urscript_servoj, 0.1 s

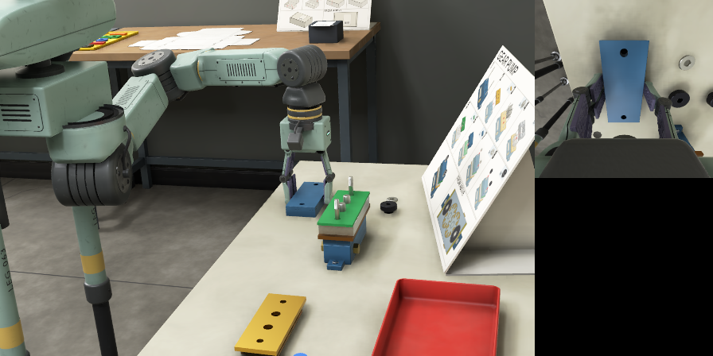R joints -100 103 75 121 71 95 66, 538 238 881, 0 0 -100, 100 0 0, 60. Torso joints 574. Base. Camera 920 -1076 1406, -31 89 -34, 95 31 -7
servoj([-1.7518, 1.7953, 1.3146, 2.1145, 1.2443, 1.6657, 1.1604])
rq_move(128)
set_torso([0.574])
set_base([0.000, 0.000, 0.0000])

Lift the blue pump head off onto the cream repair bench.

rq_move(115)
